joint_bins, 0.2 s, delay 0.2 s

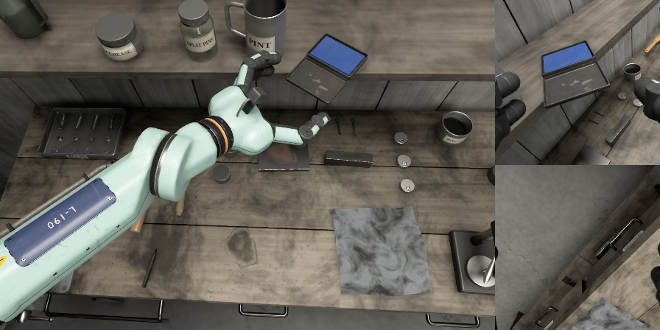R joints -31 43 7 75 -48 91 -73, 576 69 297, 0 0 -100, 0 100 0, 152, tips 0 -92 177, 15 90 178, -15 90 178. L joints 0 30 -16 65 -13 13 73, 891 491 506, 91 20 -35, 14 -97 -20, 112, tips 0 68 177, 15 -66 178, -15 -66 178. Torso joints 588. Camera 640 193 1022, 19 39 -90, 84 -53 -5

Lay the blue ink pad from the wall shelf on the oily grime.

128 128 128 128 128 128 128 255 128 128 128 128 128 128 128 128 128 122 136 114 122 133 125 142 189 128 128 128 128 128 128 128 128 128 128
